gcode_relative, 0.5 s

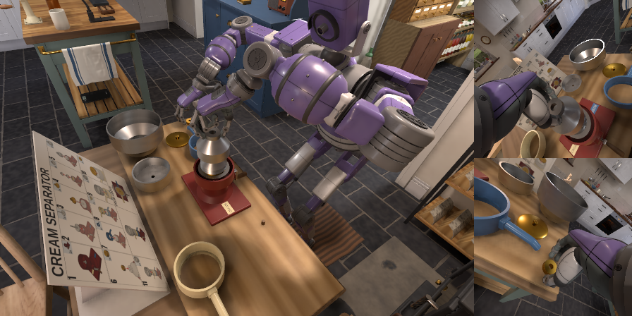R 448 -359 32, 0 0 -100, 100 -6 0, 41, tips 15 19 125, 24 75 126, 6 75 125, -10 40 66. L 542 27 257, 3 1 -100, -86 50 -2, 33, tips 15 -23 124, 23 -72 125, 6 -71 125, -10 -43 55. Base. Camera 788 495 667, -41 -60 -69, -84 54 4

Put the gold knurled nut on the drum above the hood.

T1 G91 G1 X0.2 Y-0.2 Z-2.4 A0.0 B0.0 C0.0 S11.5
T1 M100 (thumb) 0.1 5.8 0.0
T1 M100 (index) 0.0 -9.1 0.0
T1 M100 (middle) 0.0 -7.4 0.0
T2 G91 G1 X0.5 Y-0.2 Z-48.8 A0.0 B0.0 C0.0 S18.8
T2 M100 (thumb) -1.0 1.0 1.0
